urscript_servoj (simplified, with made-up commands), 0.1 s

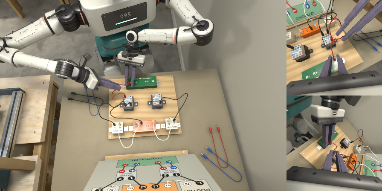R joints 80 83 -85 137 -76 46 -63, 351 -137 127, 21 68 -70, 89 18 43, 15. L joints 94 7 -104 132 -130 80 -82, 324 -69 61, 45 -31 -84, -57 -82 0, 20. Torso joints 305. Base. Camera 780 -145 930, -38 13 -91, 36 93 -2
right: servoj([1.4017, 1.4403, -1.4808, 2.3996, -1.3293, 0.7945, -1.0996])
right: rq_move(226)
left: servoj([1.6401, 0.1283, -1.8201, 2.3087, -2.2730, 1.3880, -1.4351])
left: rq_move(214)
set_torso([0.305])
set_base([0.000, 0.000, 0.0000])

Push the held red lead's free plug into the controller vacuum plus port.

right: servoj([1.4087, 1.4812, -1.4656, 2.4015, -1.2770, 0.8152, -1.1473])
left: servoj([1.6409, 0.1277, -1.8190, 2.3098, -2.2716, 1.3894, -1.4346])
left: rq_move(204)
set_base([0.000, 0.000, 0.0002])
